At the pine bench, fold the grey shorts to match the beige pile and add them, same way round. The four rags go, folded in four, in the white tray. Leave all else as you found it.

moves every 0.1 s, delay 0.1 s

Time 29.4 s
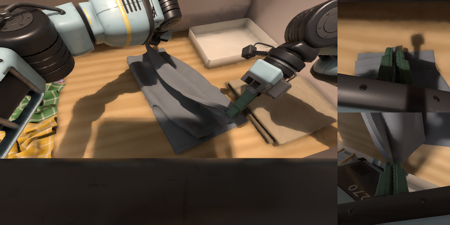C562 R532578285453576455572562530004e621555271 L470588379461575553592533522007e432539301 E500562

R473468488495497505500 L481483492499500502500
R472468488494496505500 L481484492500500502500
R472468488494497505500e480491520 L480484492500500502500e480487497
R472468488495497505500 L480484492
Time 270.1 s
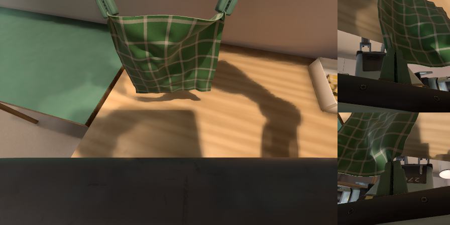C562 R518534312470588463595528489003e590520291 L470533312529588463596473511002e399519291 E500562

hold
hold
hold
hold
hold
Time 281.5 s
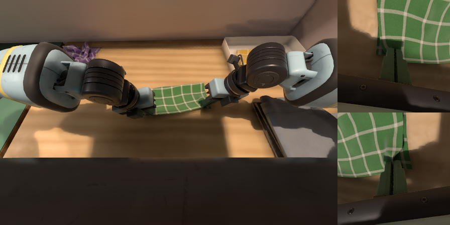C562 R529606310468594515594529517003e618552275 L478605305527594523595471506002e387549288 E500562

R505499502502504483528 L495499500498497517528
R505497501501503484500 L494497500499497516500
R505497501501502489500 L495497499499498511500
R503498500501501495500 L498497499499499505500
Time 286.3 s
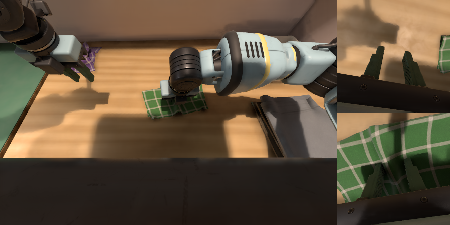C562 R502609318496595530599500514036e581550297 L432577317500598520600500499033e366534268 E500562

hold
R500504500499500501504
R500504500499500501494
R500504500499500500490
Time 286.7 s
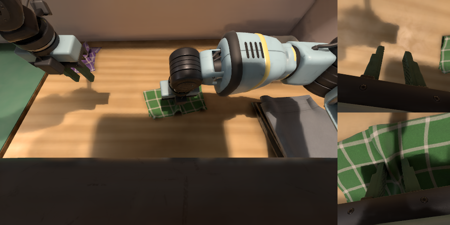C562 R502609318496595530599500514029e581550297 L432577317500598520600500499033e366533268 E500562

hold
R500504499500500500503
R500504499500500500494
R500504500499500500490
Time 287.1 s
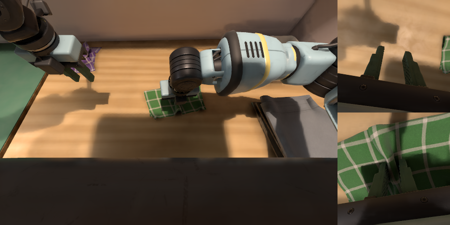C562 R502609318496595530599500514022e581550297 L432577317500598520600500499033e366533268 E500562

hold
hold
R501504500500500500493
R501504500500500500493
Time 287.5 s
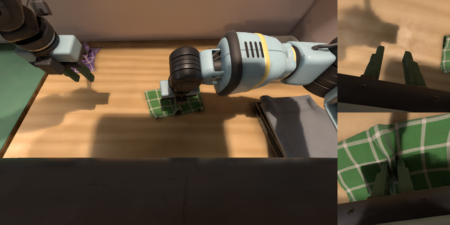C562 R502609318496595530599500514010e581550297 L432577317500598520600500499033e366533268 E500562

hold
R501504500499501500504
R501504500499501500495
hold
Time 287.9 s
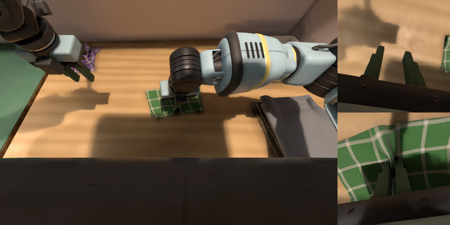C562 R502609318495595530599501513008e581550297 L432577317500598520600500499033e366533268 E500562

hold
R502504500500500499500
hold
hold
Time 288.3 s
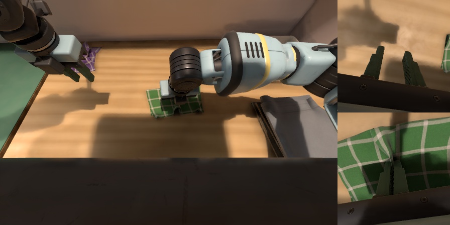C562 R502609318495595530599501514004e581550297 L432577317500598520600500499033e366533268 E500562

hold
hold
R501493500
R501482500
R500473500
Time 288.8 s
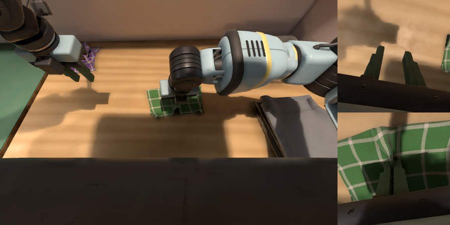C562 R502607318496595530599500513003e581549297 L432577317500598520600500499033e366533268 E500562

R500472499e500482501
R501473500
R501473500
R501473501500501500500
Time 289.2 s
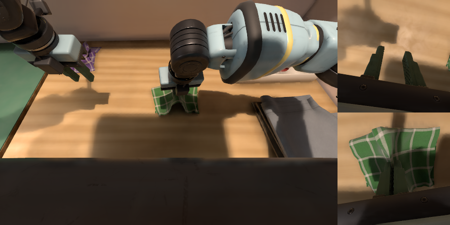C562 R502595318496595530599500513003e581542298 L432576317500598520600500499033e366533268 E500562

R501473502501501500500
R502474502501501500500
R503474503501501500500
R503474504501501500500e502484498
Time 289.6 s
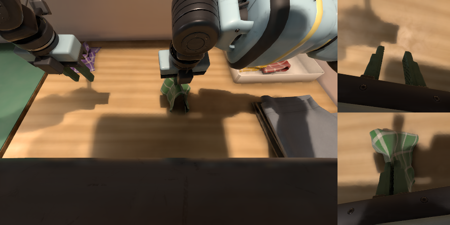C562 R503584319496595531599500512003e582537297 L432576317500598520600500499033e366533268 E500562

R503474504e501484498
R504474504501501500500e502484498
R504476504501502500500
R502484503
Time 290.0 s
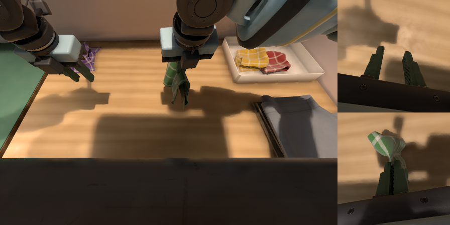C562 R504572321497595532599500510003e582530296 L432576317500598520600500499033e366533268 E500562

hold
hold
R500500500
hold
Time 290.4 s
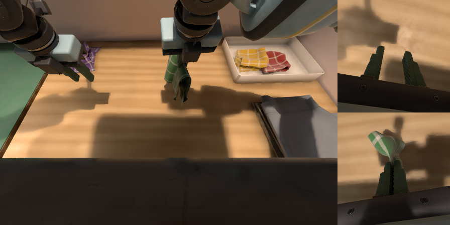C562 R505570321497594533600500509003e583528296 L432576317500598520600500499033e366533268 E500562

hold
hold
hold
hold
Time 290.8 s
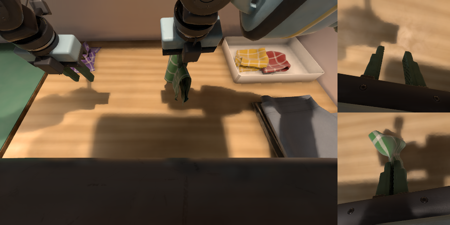C562 R505570321497594533600500509003e583528296 L432576317500598520600500499033e366533268 E500562

hold
hold
hold
hold
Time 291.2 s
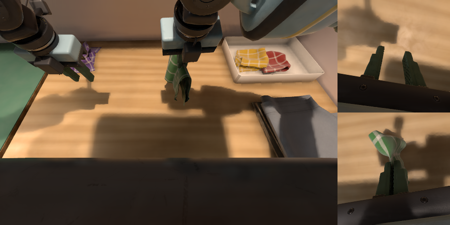C562 R505570321497594533600500509003e583528296 L432576317500598520600500499033e366533268 E500562

hold
hold
hold
hold
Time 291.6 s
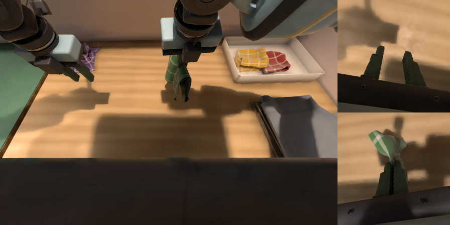C562 R505570321497594533600500509003e583528296 L432576317500598520600500499033e366533268 E500562

hold
hold
R514496511500501499500
R528492523
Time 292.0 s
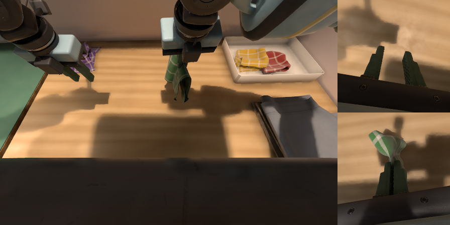C562 R507570323498594533600499509003e584528296 L432577317501598520600500499033e366533268 E500562

R535491527500502498500
R535492526501502497500
R534491525501502497500e519496491
R534492524501502498500e517494491
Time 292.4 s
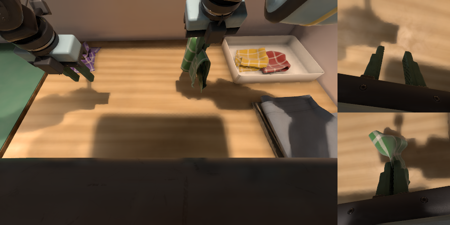C562 R522566334502594533600496506003e593528292 L432577317501598520600500499033e366533268 E500562

R536493523501502498500
R537494522500502498500
R538496521500502497500
R538496521501502497500
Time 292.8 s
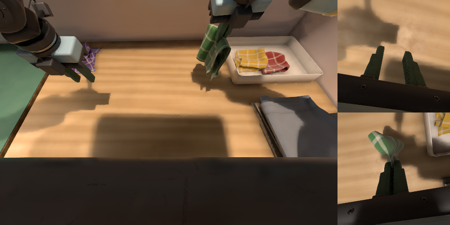C562 R536564343505594533600493504003e598528289 L432577317501598520600500499033e366534268 E500562

R539498520501502496500
R539499518501501496500
R540500517501501495500e511497492
R540499517500501494500
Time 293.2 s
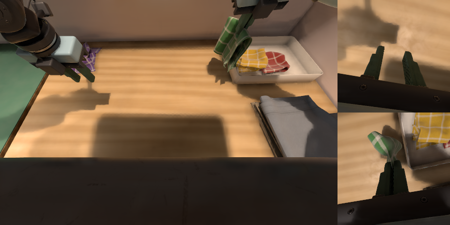C562 R555564352512593534599487502003e606528285 L432577317500598520600500499033e366534268 E500562

R540499517500500494500
R541500517501500494500
R542501517501500494500
R541500515500500494500
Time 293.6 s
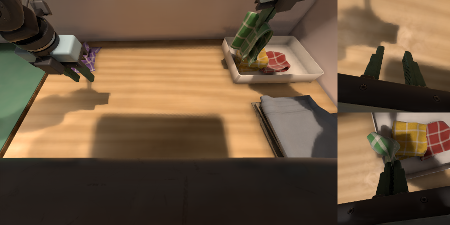C562 R573563359520592534598478502003e609528282 L432577317500598520600500499033e366533268 E500562

R541500514500500494500e505498496
R542500513501501493500e506496494
R543499512501501493500
R543499510501500494500
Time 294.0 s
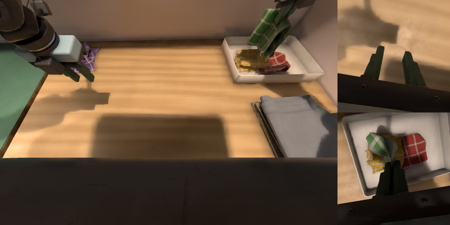C562 R591563365529590534595469501003e612527280 L432577317500598520600500499033e366533268 E500562

R543500508500500494500
R543501506500500493500
R543503503501500493500
R543507502501500493500
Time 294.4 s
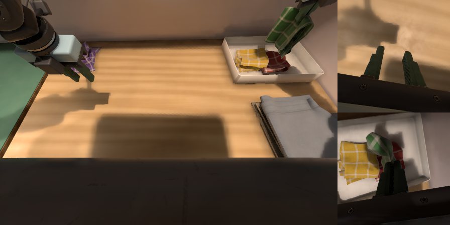C562 R607563367536587534592461502003e614528278 L432577317500598520600500499033e366533268 E500562

R543512501501500493500e510505492
R540517501500500493500e509505491
R539519501500501493500e507507494
R536519501500500493500e506509495
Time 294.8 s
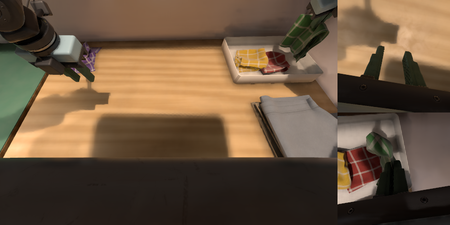C562 R627570368545582534587451502003e619532274 L432577317501598520600500499033e366534268 E500562

R523512500
R507504500501500498500
R499499500
hold
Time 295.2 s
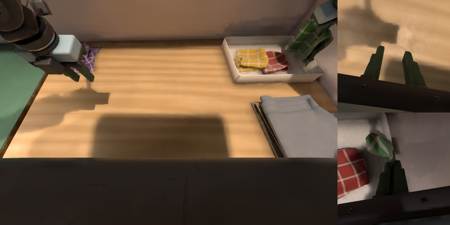C562 R633573368549580535585448501003e620533273 L432577317500598520600500499033e366533268 E500562

hold
hold
hold
hold
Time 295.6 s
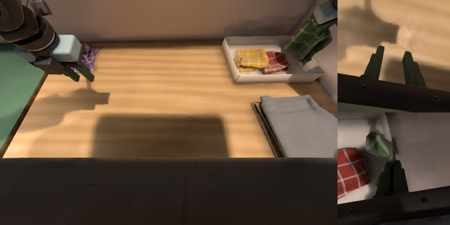C562 R633573368549580534585448501003e620533273 L432577317500598520600500499033e366533268 E500562

hold
hold
hold
hold
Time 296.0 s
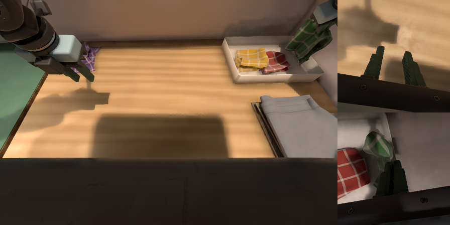C562 R633573368549580534585448501003e620533273 L432577317500598520600500499033e366533268 E500562

hold
hold
hold
hold
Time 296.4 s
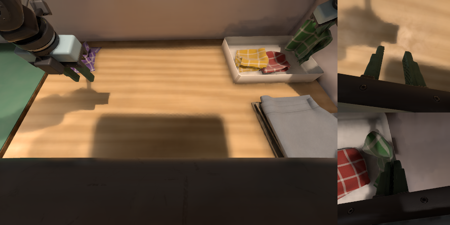C562 R633573368549580534585448501003e620533273 L432577317500598520600500499033e366533268 E500562

hold
hold
hold
hold
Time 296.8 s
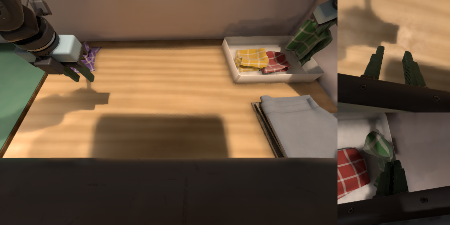C562 R633573368549580534585448501003e620533273 L432577317500598520600500499033e366533268 E500562

hold
hold
hold
hold
